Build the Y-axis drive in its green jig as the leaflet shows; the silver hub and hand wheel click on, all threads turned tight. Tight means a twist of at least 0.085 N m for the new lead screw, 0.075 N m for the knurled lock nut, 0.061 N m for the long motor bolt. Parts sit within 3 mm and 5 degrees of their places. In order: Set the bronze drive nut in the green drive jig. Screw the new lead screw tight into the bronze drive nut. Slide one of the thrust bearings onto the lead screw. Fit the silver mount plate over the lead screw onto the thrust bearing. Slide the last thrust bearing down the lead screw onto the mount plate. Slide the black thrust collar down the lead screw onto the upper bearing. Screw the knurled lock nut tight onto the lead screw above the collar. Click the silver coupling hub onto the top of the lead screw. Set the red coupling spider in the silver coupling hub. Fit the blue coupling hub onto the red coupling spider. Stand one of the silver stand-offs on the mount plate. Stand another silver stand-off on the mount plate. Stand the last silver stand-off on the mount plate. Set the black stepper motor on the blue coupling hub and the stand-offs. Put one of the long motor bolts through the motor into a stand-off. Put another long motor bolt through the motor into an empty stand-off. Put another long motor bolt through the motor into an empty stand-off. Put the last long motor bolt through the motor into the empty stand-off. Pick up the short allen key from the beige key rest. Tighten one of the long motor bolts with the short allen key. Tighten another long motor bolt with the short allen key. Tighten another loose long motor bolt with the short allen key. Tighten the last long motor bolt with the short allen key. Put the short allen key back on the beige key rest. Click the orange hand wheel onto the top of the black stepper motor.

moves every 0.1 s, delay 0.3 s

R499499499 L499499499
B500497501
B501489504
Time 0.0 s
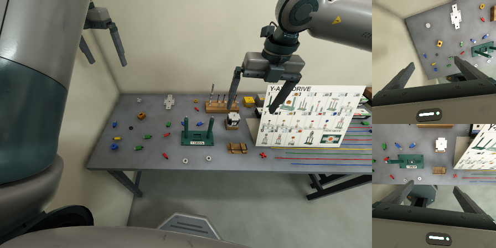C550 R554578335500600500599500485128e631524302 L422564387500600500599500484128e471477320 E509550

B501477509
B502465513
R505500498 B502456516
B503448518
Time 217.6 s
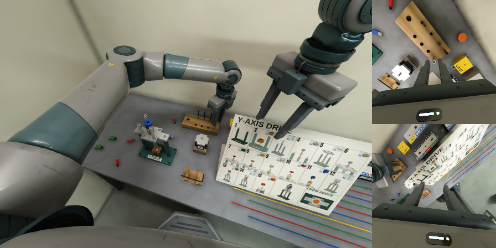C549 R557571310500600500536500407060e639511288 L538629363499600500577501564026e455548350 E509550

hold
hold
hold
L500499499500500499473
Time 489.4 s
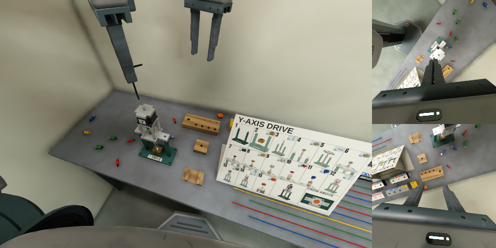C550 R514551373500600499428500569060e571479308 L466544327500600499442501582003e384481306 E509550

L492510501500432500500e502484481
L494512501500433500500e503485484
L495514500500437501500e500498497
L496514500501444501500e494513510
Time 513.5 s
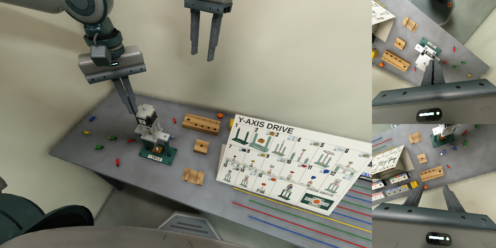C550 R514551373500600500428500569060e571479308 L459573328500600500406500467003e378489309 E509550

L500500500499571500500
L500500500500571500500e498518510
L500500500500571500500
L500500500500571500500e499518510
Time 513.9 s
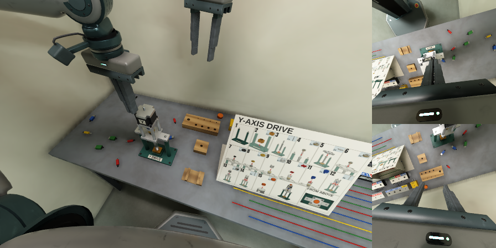C550 R514551373500600500428500569060e571479308 L459573328500600500413500549003e376497312 E509550

L500500500500572500500
L501500500500572501500e501516510
L501500500500571501500
L501500500500571501500e502515510
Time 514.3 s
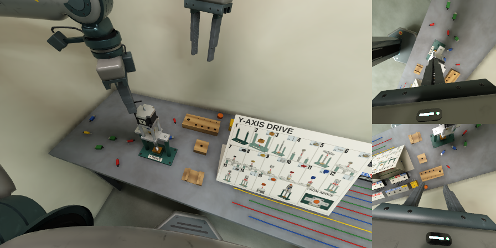C549 R514551373500600500428500569060e571479308 L458573329500600500480500598003e375503315 E509550

L501500500500571500500
L501500499500572500500e502516509
L502500499500572500500
L502500499500571501500e505514510
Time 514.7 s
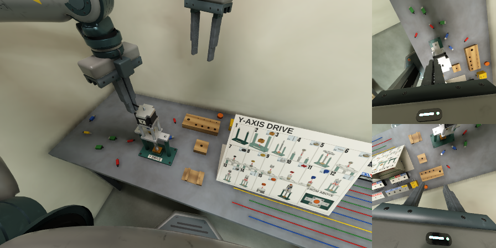C550 R514551373500600500428500569060e571479308 L459573329500600500561500579003e375508318 E509550

L502500499500571501500
L502500498500571500500e503514508
L501500498500572500500
L501500498500569500500e503514507
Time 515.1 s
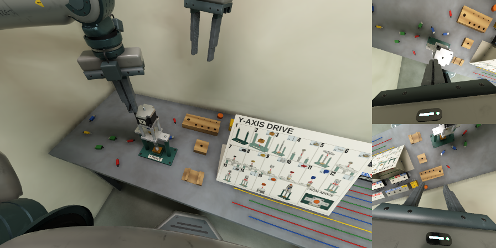C549 R514551373500600500428500569060e571479308 L459573329500600500600500506003e375514321 E509550

L501500498500556500500
L501500498500540501500
L501499498500523501500
L501498498
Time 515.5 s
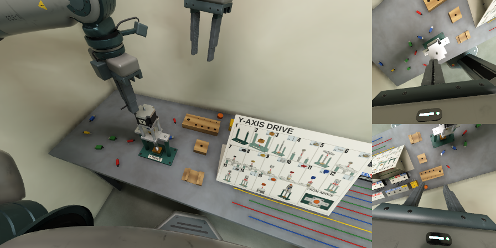C550 R514551373500600500428500569060e571479308 L459573329500600500571500429003e376519324 E509550

L501495499
L501492499500497500500
L500492499500476500500e501491497
L500495499501453500500e498487494
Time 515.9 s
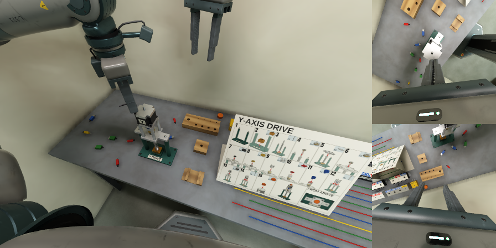C550 R514551373500600500428500569060e571479308 L459573329500600500541500409003e376521325 E509550

L500498499501437500500e498486493
L500499499501431500500
L500499500500429500500e498487493
L500499499500428500500
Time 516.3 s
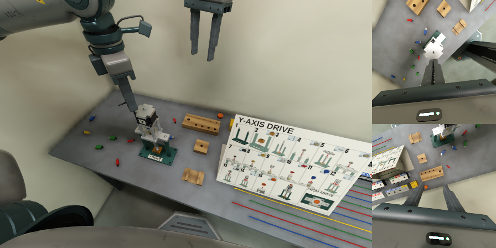C550 R514551373500600500428500569060e571479308 L459571329500600500553500415003e376518324 E509550

L500499499500428500500e499485492
L500499498500429500500
L500499498501429500500e500485492
L500498498501429500500
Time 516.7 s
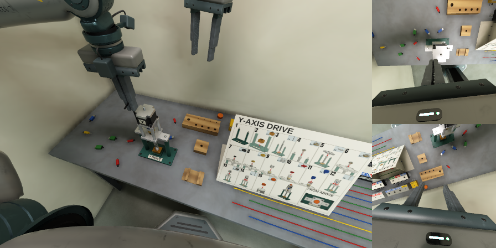C550 R515551373500600500428500569060e571479308 L459571329500600500600500492003e376513321 E509550

L500498498501428500500e500484491
L501499498500428500500
L501499498500428500500e501484492
L501499498500428500500
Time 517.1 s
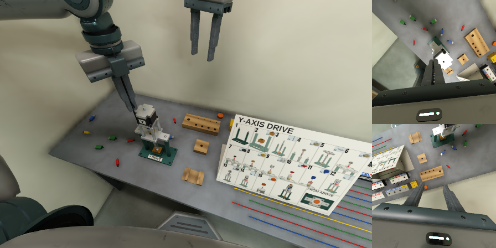C550 R514551373500600500428500569060e571479308 L458571329499600500572500570003e375508318 E509550

L501499498501428500500e501482490
L501499497501429500500
L501499497501429500500e503482490
L502498497501429500500
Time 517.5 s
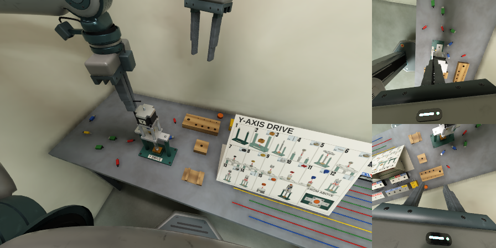C550 R514551373500600500428500569060e571479308 L458571329500600500493500600003e375502315 E509550

L502499498500428500500e506481491
L502499498500428500500
L502499499500428500500e507479490
L502498499501428500500
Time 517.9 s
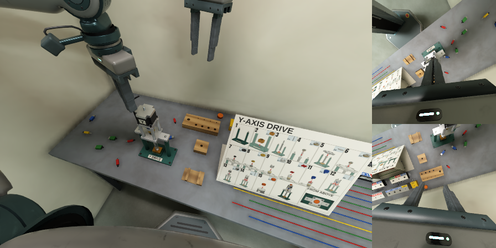C550 R514551373500600499428500569060e571479308 L458571329500600500427500569003e376496312 E509550

L502498499500428501500
L502499499500431501500e511479490
L502501499500445500500e507489495
L501502499501461500500e502499500
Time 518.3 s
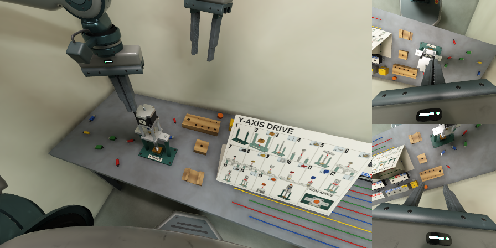C550 R514551373500600499428500569060e571479308 L459571328500600500401500490003e378489308 E509550

L501502499500479500500
L500502499
L501502499
L501503498
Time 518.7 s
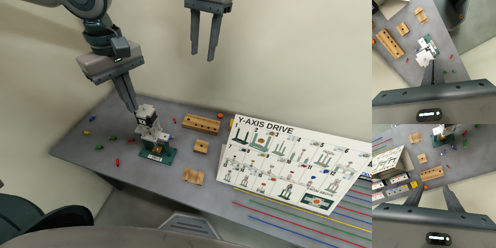C549 R514551373499600500428500569060e571479308 L459571329500600500438500421003e380484305 E509550

hold
hold
hold
hold
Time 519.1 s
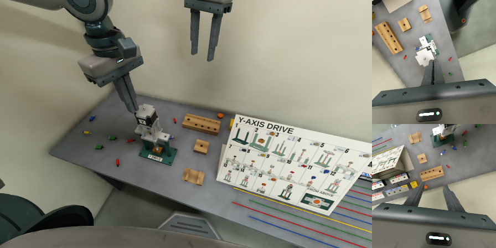C550 R514551373500600500428500569060e571479308 L459572329500600500445500417003e380485306 E509550

L501500498500523500500
L500500498500546500500
L500500498500563500500
L500500498500567500500e493522513
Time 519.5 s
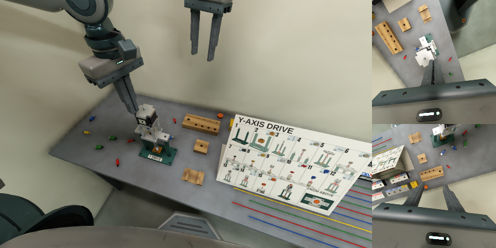C550 R514551373500600500428500569060e571479308 L459573329500600500445500417003e380485306 E509550

L500500499500569500500
L500500499500570500500e495520511
L499500499500570500500
L499500499500569500500e496519509
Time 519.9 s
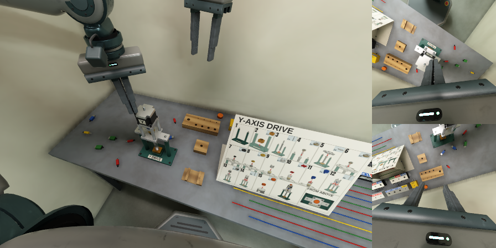C550 R514551373500600500428500569060e571479308 L459573328500600500403500474003e378491309 E509550

L500500499500569500500
L500500500500569500500
L500500500499569500500e499518510
L500500500499569500500
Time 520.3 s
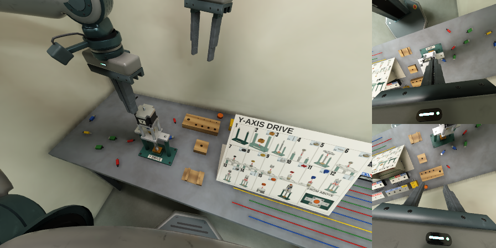C550 R514551373500600500428500569060e571479308 L459573328500600500416500554003e376498313 E509550

L500500500500570500500
L501500500500570500500e500516509
L501500500500569500500
L501500500500569501500
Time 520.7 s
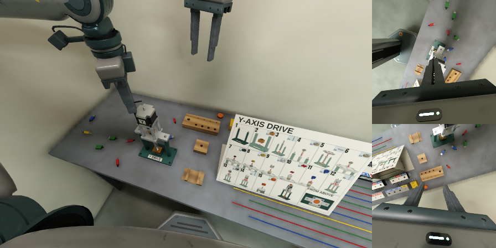C550 R514551373500600500428500569060e571479308 L458573329500600500483500598003e375504316 E509550

L501500499500569501500e502515510
L501500499500569500500
L502500499500569500500e502513508
L502500499500567500500
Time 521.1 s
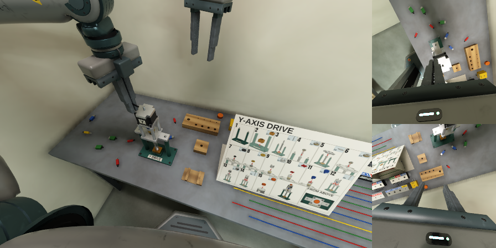C550 R514551373500600500428500569060e571479308 L459573329500600500561500579003e375509319 E509550

L502500499500555501500
L501499499500540501500
L501499499500523501500
L501498499
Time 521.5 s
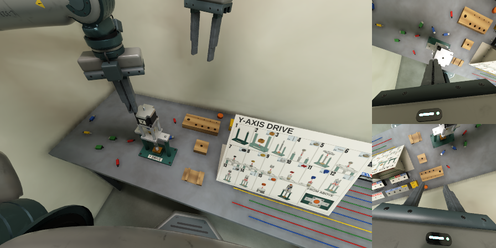C550 R514551373500600500428500569060e571479308 L459573329500600500599500510003e375514321 E509550

L501495499
L500492499500498500500
L500492499501482500500e500491496
L500495498501465500500e499489494
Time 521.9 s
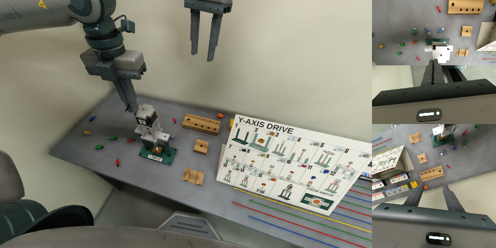C550 R514551373500600500428500569060e571479308 L459573329500600500599500483003e376516323 E509550

L501498498500453500500e499488494
L501499498500448500500
L501499499500447500500
L500499499500448500500e499491495
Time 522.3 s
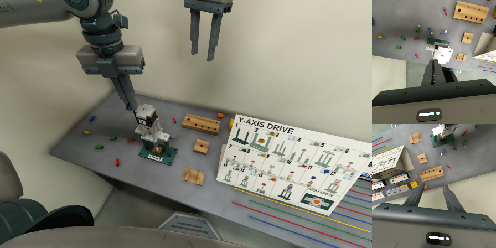C550 R514551373500600500428500569060e571479308 L459571329500600500600500508003e376514321 E509550

L500500499500457500500
L500501498501468500500
L501502498501481500500
L501502498
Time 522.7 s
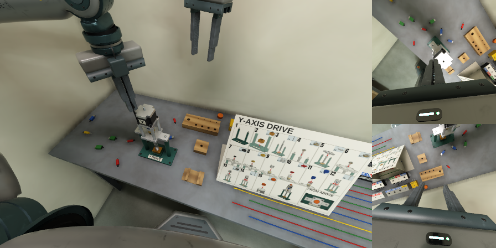C550 R514551373500600500428500569060e571479308 L459571329500600500576500564003e375510320 E509550

L501503499
L501503499
hold
L500502499
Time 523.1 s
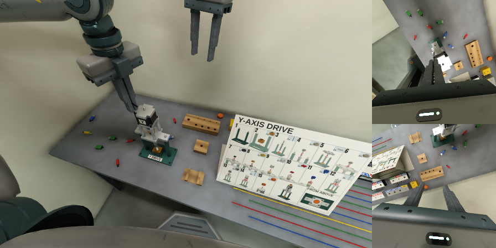C550 R514551373500600500428500569060e571479308 L459572329500600500560500580003e375509319 E509550

hold
hold
L501500499500523501500e502504504
L501500499500547501500
